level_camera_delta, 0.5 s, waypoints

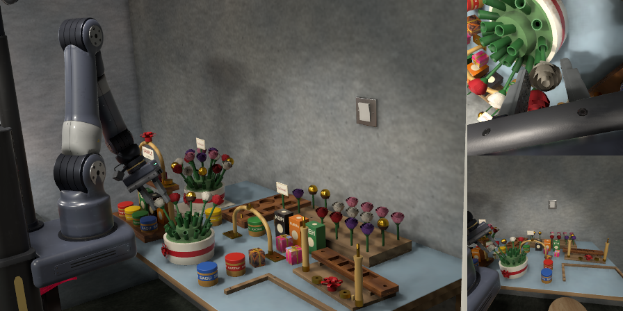R -263 582 1742, 48 87 -14, -84 50 20, 39. Base. Camera 1557, -2 25 97, 100 7 0

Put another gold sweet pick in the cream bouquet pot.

R486460511502501500500
